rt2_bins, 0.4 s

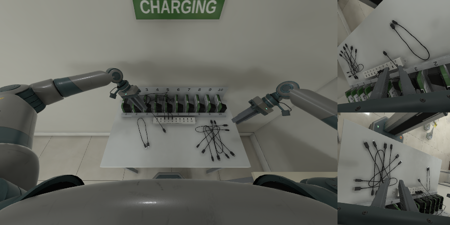R 456 -399 221, -15 55 -82, 0 83 56, 28. L 569 168 197, -15 -42 -89, 28 85 -45, 27. Base. Head 0 56. Camera 126 -1 804, 56 0 -83, 0 -100 0

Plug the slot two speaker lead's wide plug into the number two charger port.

0 128 128 128 128 128 128 200 97 72 104 175 159 210 202 128 128 128 128 128
